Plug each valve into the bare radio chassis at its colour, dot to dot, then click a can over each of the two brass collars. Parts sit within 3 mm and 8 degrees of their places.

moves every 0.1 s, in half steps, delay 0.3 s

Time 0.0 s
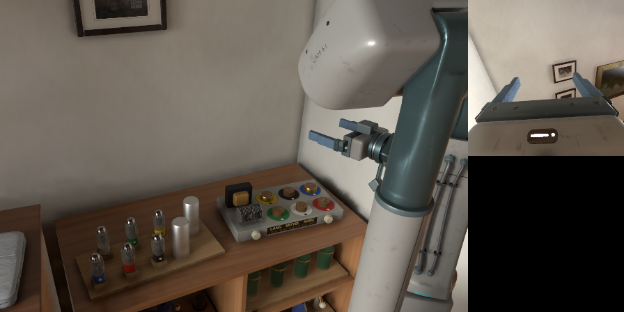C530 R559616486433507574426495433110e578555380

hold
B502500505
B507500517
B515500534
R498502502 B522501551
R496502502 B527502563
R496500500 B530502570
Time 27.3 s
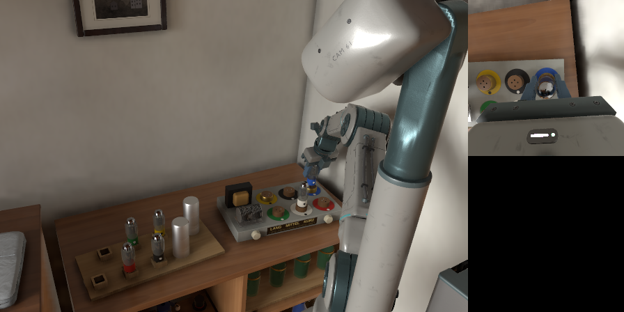C530 R575707579486593534592499539035e580614480

R500520500
R500502498
R500498498
R500496498
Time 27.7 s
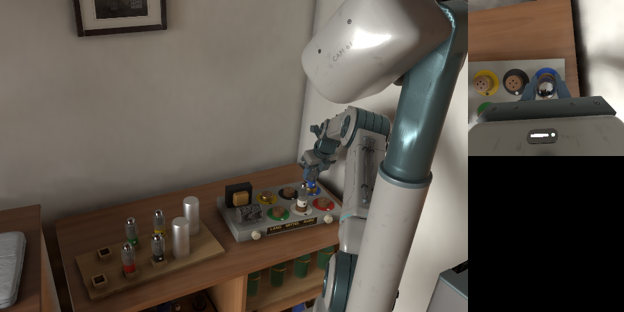C530 R575709579486593535592499539035e581615481

hold
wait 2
R500496498498500500519
hold
hold
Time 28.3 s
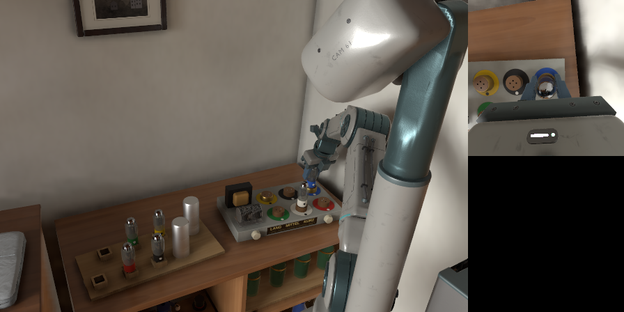C530 R575709579486593534592499539035e581615480

hold
R500494500
R500480496
R502456492
R502432486
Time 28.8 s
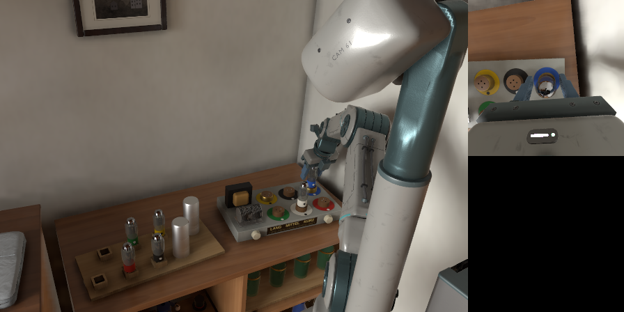C530 R575708579486593534592500539054e580615480

R498410478500498500500
R492398470500496500500
R479402460500492500500
R459414449500486500500
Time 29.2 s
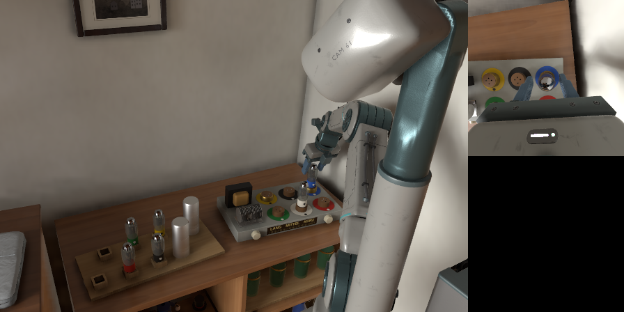C530 R575700578486593534592500539054e580609478

R439436441500484500500
R423460435498484500500
R413486433498482500500
R407502433500482500500
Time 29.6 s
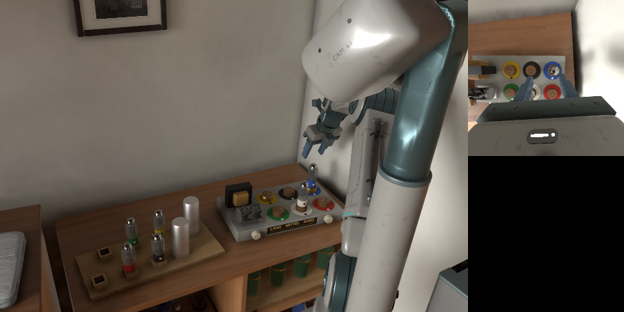C530 R571680569484593533590499544054e579593468

R407510433500484500503
R405512433498484500500
R407514435498484500500
R409516435498482500500
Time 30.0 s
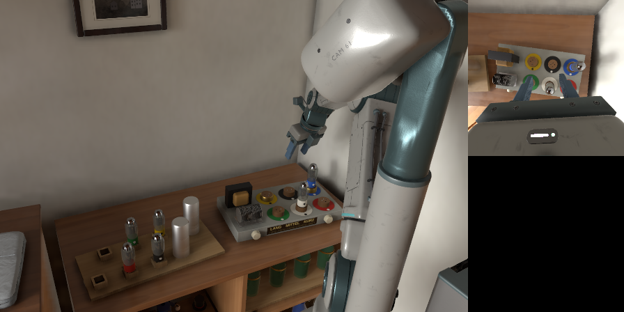C530 R553675555481593531584499555054e574581459

R407514433500482500500
R407514435500484500500
R407514433500484500500
R407514435498484500500
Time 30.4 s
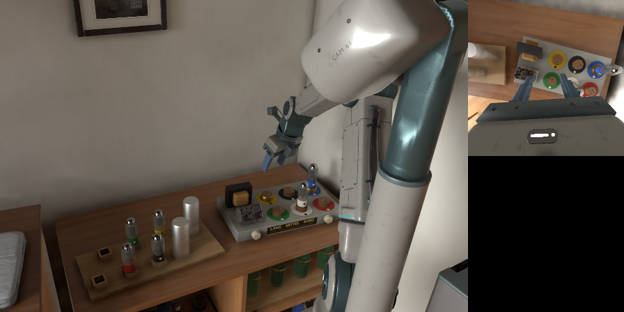C530 R534678541477593528576499565057e567576454

R407514433498482500503
R407514433500482500500
R409514433500484500500
R409514435500484502500
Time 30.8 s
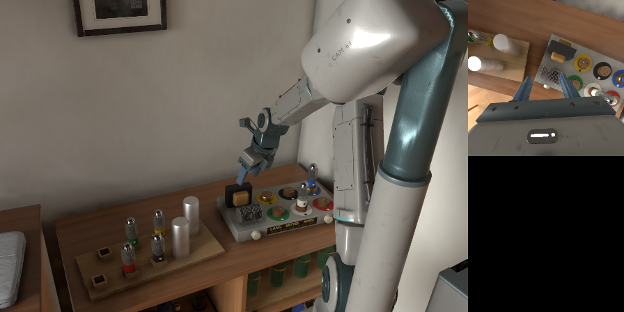C530 R514681527474593525568499573057e559573450

R407514435498484502500
R407514433498482500500
R407514433500482500500
R409514433500484500500
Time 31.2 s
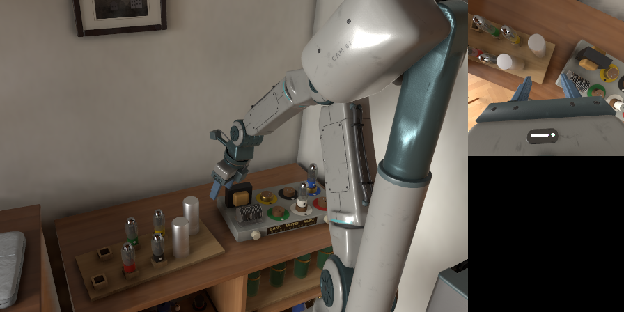C530 R494684513471593522559499581060e551572447

R409514433500484500500
R407514433500484500500
R407516435500484500500
R409516435500484500500
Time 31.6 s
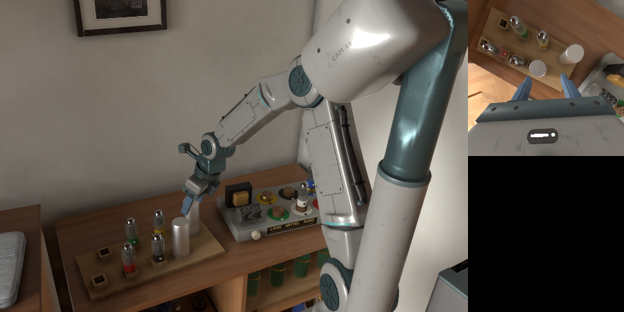C530 R475687499469593517548500588060e540572445

R411522439500484500500
R415526445500488500500
R433530459500492500500
R458524475
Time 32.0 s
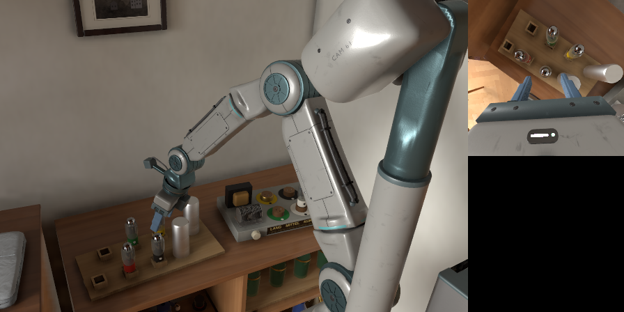C530 R455690485467594513537500593060e528575443

R480514490
hold
R498502500
hold
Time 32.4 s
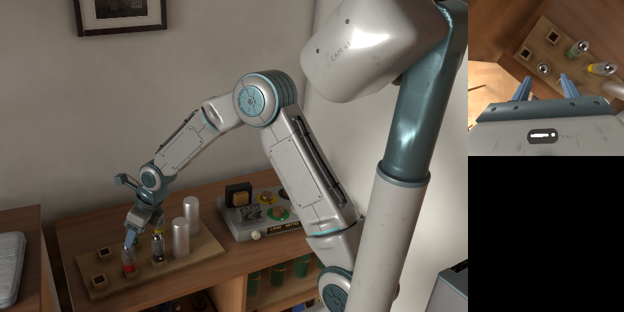C530 R442695476467594511531499595060e517580441

hold
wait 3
R502498502
hold
R502500500
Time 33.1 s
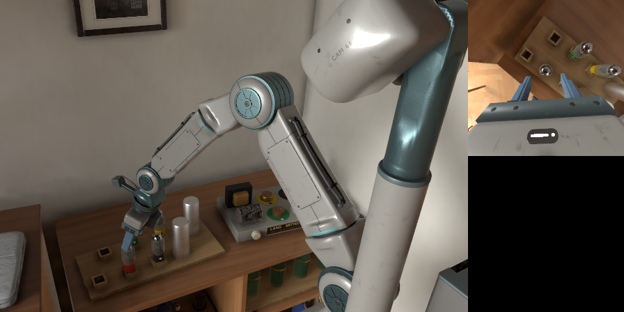C530 R440697476467594512531499595060e516581441

hold
hold
R492524502
R484550506
R476568508
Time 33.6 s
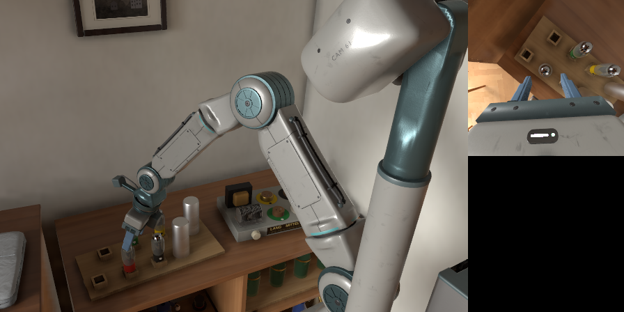C530 R440697476467594512531499595060e516581441

R476570506500500502492
R480560504
R486546504500500500500
R492524502
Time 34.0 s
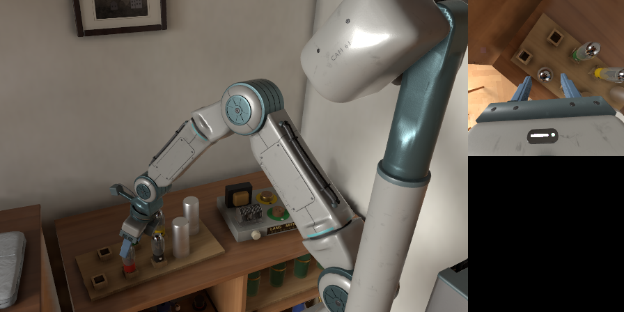C530 R437705477467594511531499595060e511586444

R498508500
hold
R500498500500500500460
R500500500500500500460
